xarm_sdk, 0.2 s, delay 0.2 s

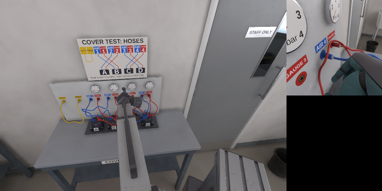R 402 -621 1046, 42 -45 -79, -78 -62 -6, 10, tips 15 27 122, 15 68 122, 7 36 87, -9 31 78, -19 32 70. Base. Head -64 35. Camera -9 90 1696, 35 -74 -58, -90 -43 0
arm.set_servo_cartesian([402.5, -621.4, 1045.9, -175.5, -37.6, -54.3])
arm.set_gripper_position(89)
arm.move_thumb(15.1, 27.4, 122.0)
arm.move_index(15.3, 68.1, 122.5)
arm.move_middle(6.6, 36.2, 87.2)
arm.move_ring(-9.1, 31.0, 78.4)
arm.move_little(-18.5, 32.2, 70.4)
base.move(0.0, 0.0, 0.0)
head.move(-64.3, 35.2)

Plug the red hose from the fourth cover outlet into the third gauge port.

arm.set_servo_cartesian([405.7, -625.3, 1026.0, -174.3, -35.7, -53.9])
arm.set_gripper_position(91)
arm.move_thumb(15.2, 27.2, 122.0)
arm.move_index(15.2, 68.3, 122.5)
arm.move_middle(6.6, 36.1, 87.3)
arm.move_ring(-8.6, 30.8, 77.8)
arm.move_little(-18.3, 32.6, 71.0)
